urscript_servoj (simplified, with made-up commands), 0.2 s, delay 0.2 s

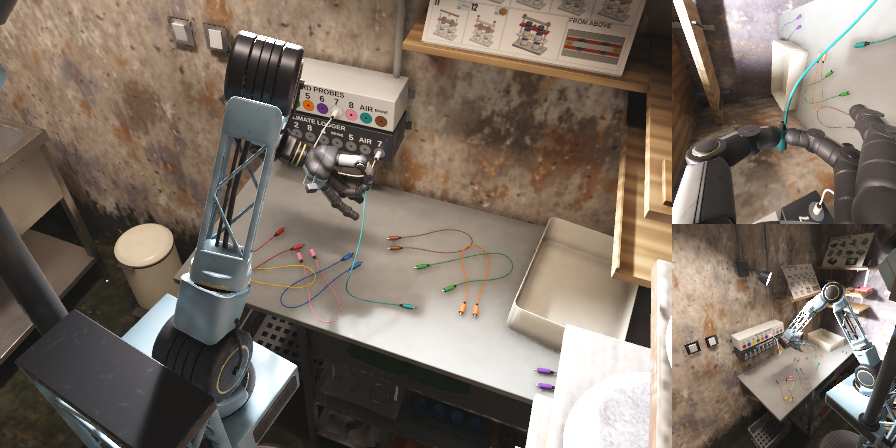R joints -2 32 27 118 -81 85 -27, 667 -4 313, 32 -86 -40, -6 40 -91, 4, tips 0 -16 157, 30 94 176, 0 11 160, -30 95 176. Torso joints 595. Base. Camera -249 -486 1239, 59 37 -72, 52 -85 -2
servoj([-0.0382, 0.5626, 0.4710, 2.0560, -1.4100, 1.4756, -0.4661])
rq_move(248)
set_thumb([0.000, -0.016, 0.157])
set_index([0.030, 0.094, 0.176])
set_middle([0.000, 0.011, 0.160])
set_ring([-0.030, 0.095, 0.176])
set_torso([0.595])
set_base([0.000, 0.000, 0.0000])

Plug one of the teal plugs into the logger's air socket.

servoj([-0.1733, 0.7700, 0.4740, 1.8357, -1.3892, 1.5773, -0.4464])
rq_move(255)
set_thumb([0.000, -0.001, 0.148])
set_index([0.030, 0.093, 0.177])
set_middle([0.000, -0.013, 0.144])
set_ring([-0.030, 0.093, 0.177])
